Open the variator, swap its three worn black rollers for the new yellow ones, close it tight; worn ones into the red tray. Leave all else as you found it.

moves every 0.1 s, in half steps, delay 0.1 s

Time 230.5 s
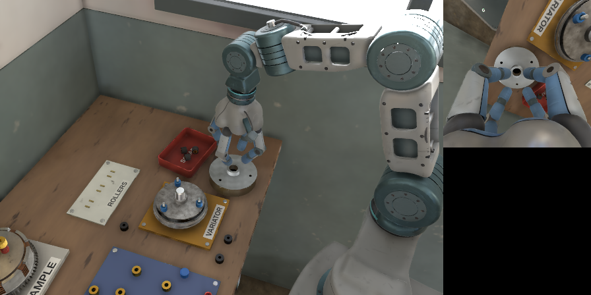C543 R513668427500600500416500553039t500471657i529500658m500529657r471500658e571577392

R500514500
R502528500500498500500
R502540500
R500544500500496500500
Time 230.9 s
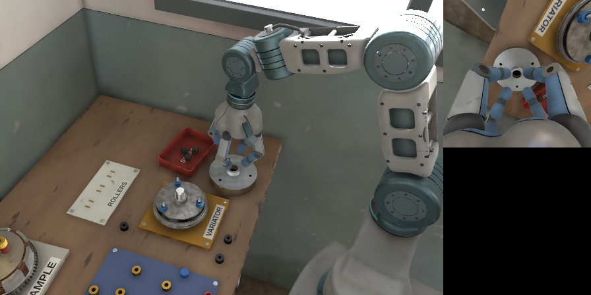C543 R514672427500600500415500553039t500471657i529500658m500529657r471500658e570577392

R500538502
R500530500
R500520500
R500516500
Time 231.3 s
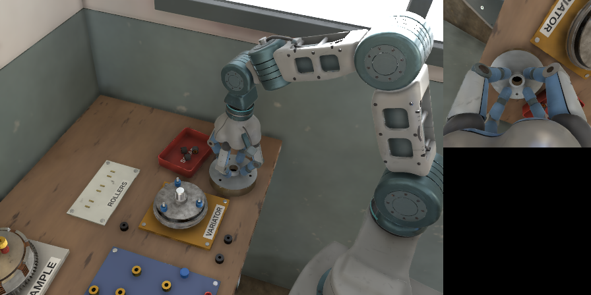C543 R514679427500600500414500552039t500471657i529500658m500529657r471500658e567579394

R500510500
hold
Rr499500500
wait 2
Rt500505500i495500500m500496500r504500500
hold
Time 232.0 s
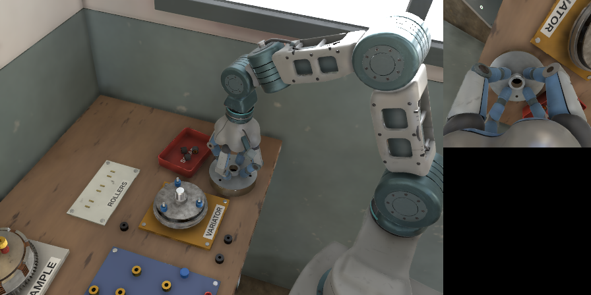C543 R513681427500600500414500552039t500471657i529500657m500529657r471500657e566579394

Ri495500500m500496500
Rt500504500i495500500m500496500r504500500
Rt500501500i499500500m500498500r502500500
Rt500504498i493500497m500493497r507500497
Rt500509495i486500493m500486493r514500493
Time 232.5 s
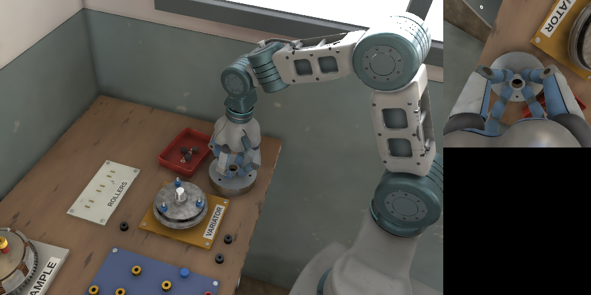C543 R513681427500600500414500552029t500477657i524500657m500525657r475500657e566579394

Rt500512494i481500490m500481490r519500490
R500494500m500482491r518500491
R500480500
R494458496m500483492r517500492
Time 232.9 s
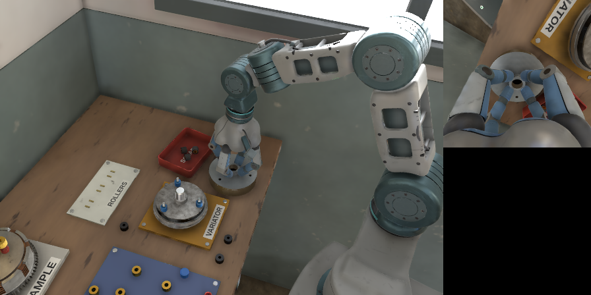C543 R514680427500600500414500552027t500478656i522500656m500524656r477500656e566579394

R486442488
R473432475
R461432461500502500500
R450438450
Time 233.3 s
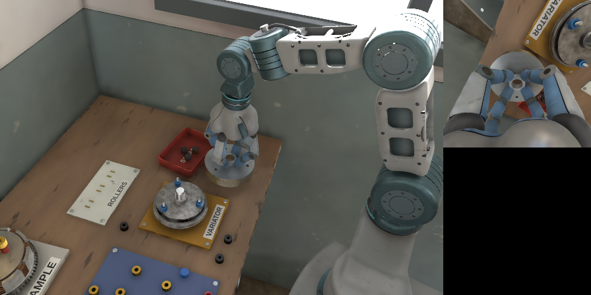C543 R510668424500600500414500552027t500478656i522500656m500524656r477500656e569576392

R442446444
R438454442
R436462438500502498500
R436472438
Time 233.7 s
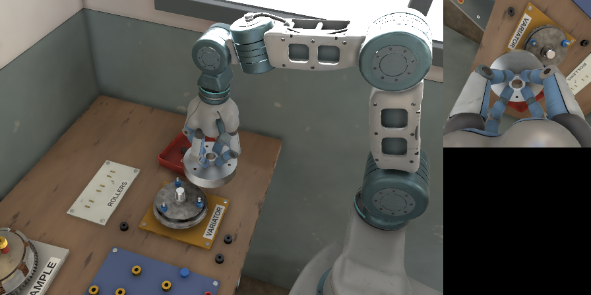C543 R496656410500600500415500553027t500478656i522500656m500524656r477500656e563575389

R436482438
R446498448
R461516461
R477532477
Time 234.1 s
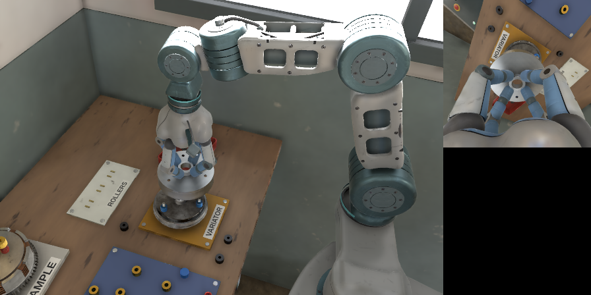C543 R486655400501600500415500553027t500478656i522500656m500524656r477500656e556576388

R492544492
R498544498e494522498
R500532500
R502518500
